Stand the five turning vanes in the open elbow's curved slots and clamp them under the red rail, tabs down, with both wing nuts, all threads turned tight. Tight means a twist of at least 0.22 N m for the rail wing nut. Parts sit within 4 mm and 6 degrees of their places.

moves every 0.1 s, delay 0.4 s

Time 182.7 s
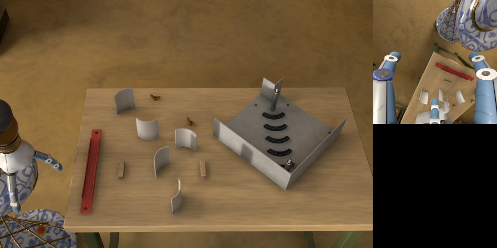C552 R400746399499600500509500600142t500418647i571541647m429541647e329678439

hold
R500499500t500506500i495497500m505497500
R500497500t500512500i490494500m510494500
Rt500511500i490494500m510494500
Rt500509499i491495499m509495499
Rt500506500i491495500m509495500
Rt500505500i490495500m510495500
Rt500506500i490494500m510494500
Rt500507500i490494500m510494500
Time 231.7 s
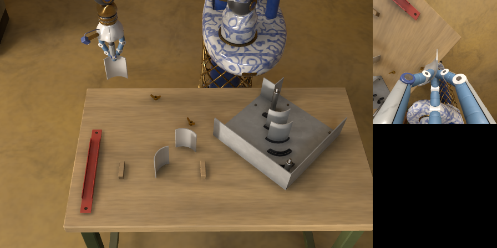C552 R441763531499600500484500599000t500491646i505504645m494504646e515701566

R538489480500477500500
R549492474501471500500m518485485
R555494471501467500500
R557496469501465499500
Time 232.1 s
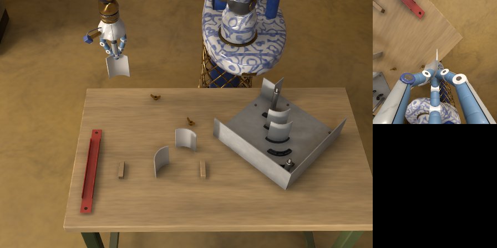C552 R444760529500600500477500597000t500491646i505504645m494504646e516700566

R557498470501465499500
R558500470500465499500
R558500470500465499500
R557501470500465499500
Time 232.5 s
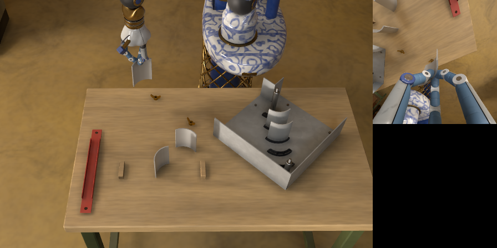C552 R462757519499600501442499581000t500491646i505504645m494504646e528693568

R557503469500465499500
R557504470501465499500
R557504470501465499500
R557505470500465499500
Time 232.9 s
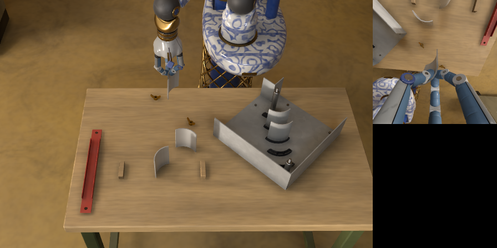C552 R490757504499600502406499534000t500491646i505504645m494504646e538689569

R557506470500465498500i479486483m517485486
R556508470500466498500
R556509470500466498500
R556511471500466499500
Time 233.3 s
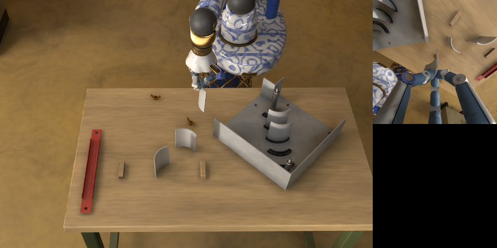C552 R515758491499600503402500482000t500491646i505504645m494504646e544689566

R556513471500466499500
R555515470500466498500
R554517470500466498500
R553521472500467498500
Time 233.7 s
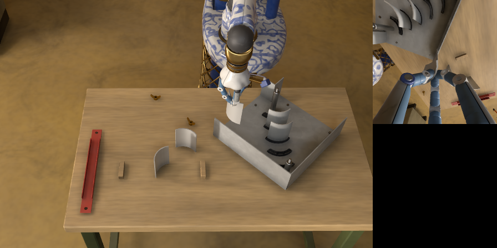C552 R539762478500600503424502435000t500491646i505504645m494503646e549694558

R551526473499469498500
R544531476499473498500
R536535481499478499500
R522532487499486499500i479485482m517485487
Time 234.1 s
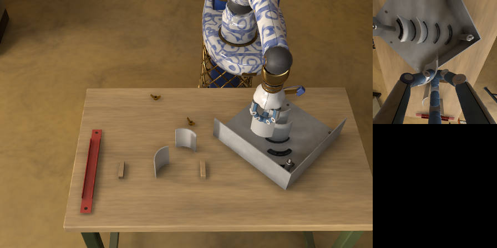C552 R563769465499600505466504406000t500491646i505504645m494503646e556705545

R511525494500494499500
R503514498500498500500
hold
hold
